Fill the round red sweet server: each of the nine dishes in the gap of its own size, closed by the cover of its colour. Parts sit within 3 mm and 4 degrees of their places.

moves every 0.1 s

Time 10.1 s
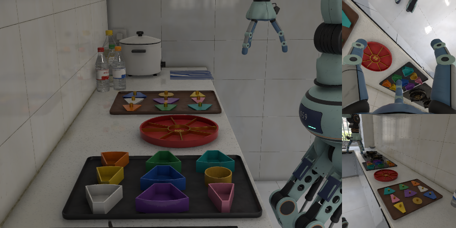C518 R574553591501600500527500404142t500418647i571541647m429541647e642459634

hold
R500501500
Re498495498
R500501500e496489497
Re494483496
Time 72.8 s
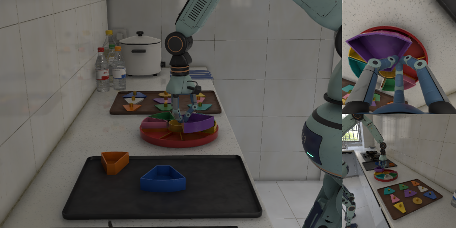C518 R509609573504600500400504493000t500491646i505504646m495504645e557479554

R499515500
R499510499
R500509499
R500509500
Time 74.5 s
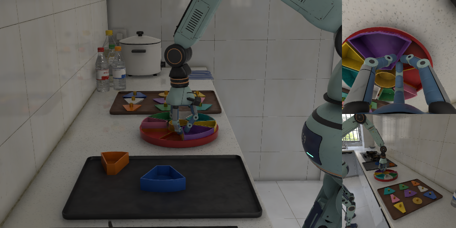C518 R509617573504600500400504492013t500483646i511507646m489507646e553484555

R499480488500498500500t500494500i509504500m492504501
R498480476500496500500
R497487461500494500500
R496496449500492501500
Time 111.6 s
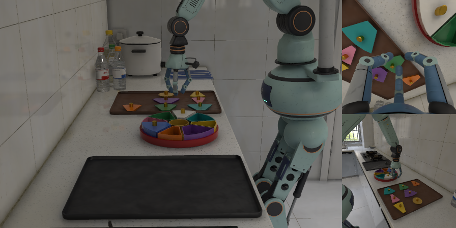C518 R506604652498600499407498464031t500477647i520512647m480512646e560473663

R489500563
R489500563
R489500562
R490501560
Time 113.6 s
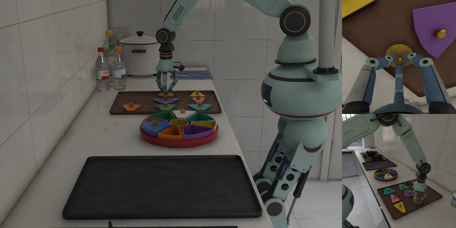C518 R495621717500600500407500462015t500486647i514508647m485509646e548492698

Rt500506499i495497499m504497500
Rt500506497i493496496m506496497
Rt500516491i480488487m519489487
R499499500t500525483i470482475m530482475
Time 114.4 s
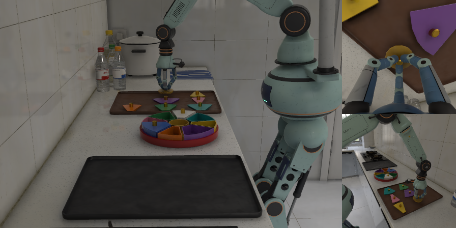C518 R495615715500600500407500462009t500490646i511506646m487508646e550487697

R504465470t500522486i472485478m528483478
R505474456t500524484i470483475m531481475
R505487446t500525483i468483473m532481473
R505495440
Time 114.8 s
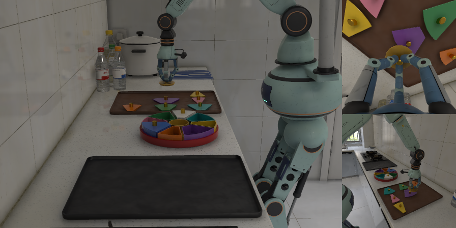C518 R497604701500600500407500462009t500490646i510506646m487508646e556477686

R506499439500499500500
R506500438
R506500439
R506500439
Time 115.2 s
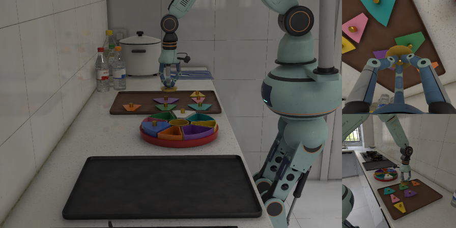C518 R500603671500600501408500462009t500490646i510506646m487508646e557475672

R507500437
R507500438
R506500439
R506500439
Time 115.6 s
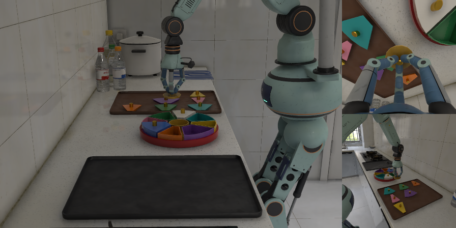C518 R502603644500600501408500462009t500490646i510506646m487508646e558475659

R506500438
R506500437
R507500438
R507500439
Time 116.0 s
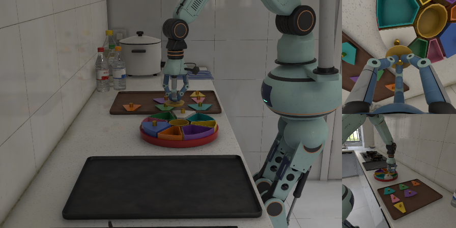C518 R505603617500600501408500462009t500490646i510506646m487508646e559479645

R506501444
R505503449
R504504465m532480472
R502505479
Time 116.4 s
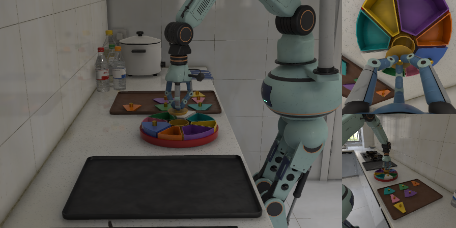C518 R507605596500600501408500462009t500490646i510506646m487508646e560484634

R501503490
hold
R500500500499500500500
hold
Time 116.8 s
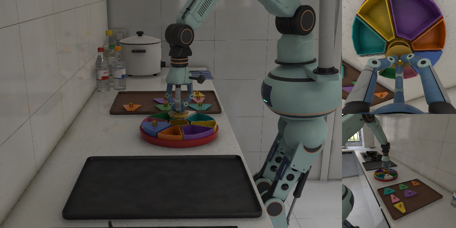C518 R508605593500600500408500462009t500490646i510506646m487508646e560486632

hold
hold
hold
R501507500500499500500
R502515499i468484474
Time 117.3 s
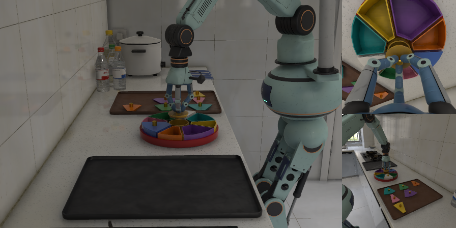C518 R508607594500600500408500461009t500490646i510506646m487508646e560486632

R501515499500499500500
R500510500
R500507501
R500506500
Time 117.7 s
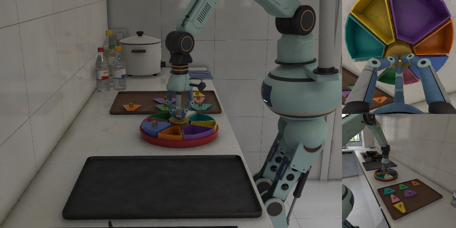C518 R508612593500600500408500460009t500490646i510507646m487508646e558489631

R500505500t499524484m533481471
R500504500
hold
hold
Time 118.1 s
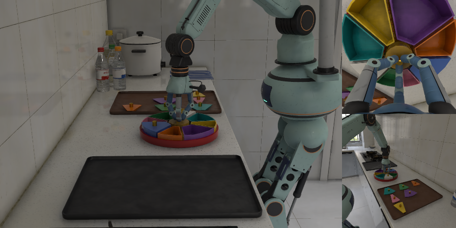C518 R508613593500600500408500460009t500490646i510506646m487508646e558490631

Rt499519489i475487482m526485481
R500500500500499500500t500507497i491495495m510494495
Rt500499500i501500500m499500500
R500499500t500497500i503502500m498501500
R500493500t500495500i504502500m496502500
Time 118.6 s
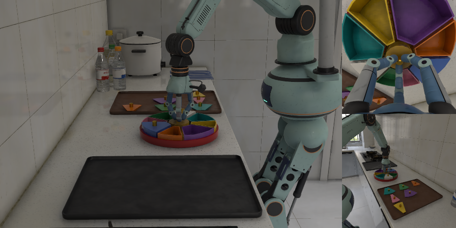C518 R508613593500600500409500460013t500488646i512508646m485509647e558490631

R500486502t500489500i508505500m492504500
R498480511500499500500t500490500i507504500m493504500
R496480523m498501500
R493486539500498500500t500498500i502501500
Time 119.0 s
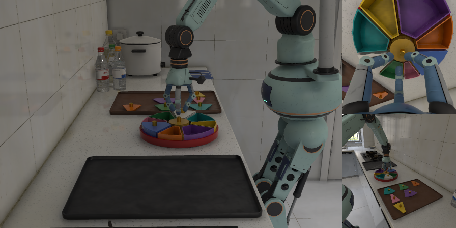C518 R507606598500600500409500459031t500477646i519512646m478512646e560484635

R490495551500498500500
R489500558500498500500
R489500561500498500500
R489500561501497500500
